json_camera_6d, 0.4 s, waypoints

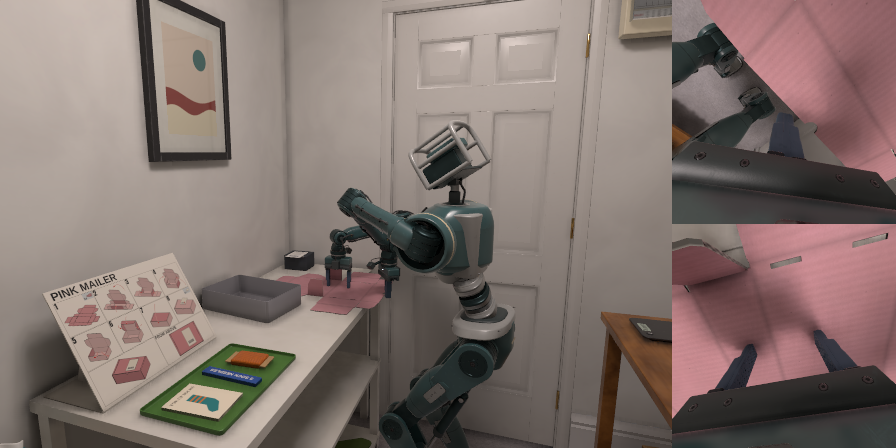R 11 260 1835, 1 99 17, 94 5 -33, 80. L 209 285 1708, 0 98 18, -26 -17 95, 0. Base. Camera 574, -1 -99 -17
{"right": {"position": [0.011, 0.260, 1.835], "rotation": [0.330, -0.162, 0.930, 0.944, 0.049, -0.326], "gripper": 0.080}, "left": {"position": [0.209, 0.285, 1.708], "rotation": [-0.966, 0.045, -0.255, -0.259, -0.169, 0.951], "gripper": 0.000}, "base": [0.000, 0.000, 0.000]}

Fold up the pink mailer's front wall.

{"right": {"position": [0.011, 0.272, 1.837], "rotation": [0.328, -0.163, 0.930, 0.945, 0.050, -0.324], "gripper": 0.080}, "left": {"position": [0.205, 0.284, 1.709], "rotation": [-0.966, 0.046, -0.254, -0.258, -0.168, 0.951], "gripper": 0.000}, "base": [0.000, 0.000, 0.000]}
